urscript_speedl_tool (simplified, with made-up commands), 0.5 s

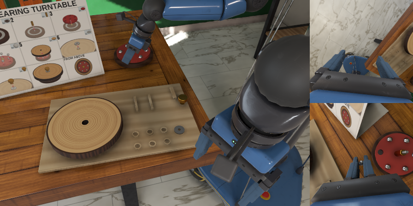R -111 507 756, -47 88 8, 16 0 99, 17. L 114 373 203, -13 99 2, -62 -10 78, 94. Base. Camera 584, -1 70 71, 100 1 0

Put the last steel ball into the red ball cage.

right: speedl(in_tool([0.021, 0.125, 0.060, -0.15, 0.00, 0.26]), a=5)
right: rq_move(220)
left: speedl(in_tool([0.000, 0.000, 0.000, 0.00, 0.00, 0.00]), a=5)
left: rq_move(0)
set_base([0.000, 0.000, 0.000])
